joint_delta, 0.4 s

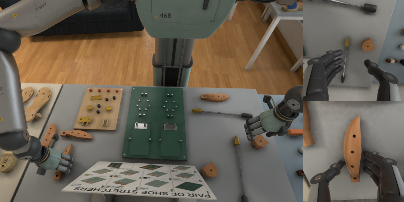R joints 78 57 -120 73 -50 5 19, 500 -487 4, 0 0 -100, -2 100 0, 48, tips 0 -33 145, 23 32 147, 0 32 147, -23 32 147. L joints 97 68 -121 127 -68 -12 56, 372 326 136, 0 -1 -100, 0 100 -1, 55, tips 0 37 145, 23 -35 146, 0 -36 147, -23 -35 146. Torso joints 903. Base. Camera 672 -65 775, -57 -5 -82, -5 100 -2

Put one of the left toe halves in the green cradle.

R499502500501501499500491t500505500i500495500m500495500r500495500 L500500500500500500500501t500501500i500501500m500499500r500501500 B500500500
